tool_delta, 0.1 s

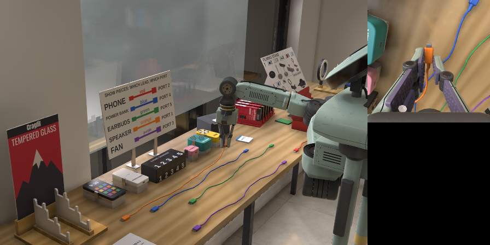R 188 759 1797, 0 100 0, 97 0 -25, 12. Base. Camera 830, 1 35 94, 100 -1 0

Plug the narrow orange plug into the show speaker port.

R501496497500500481488
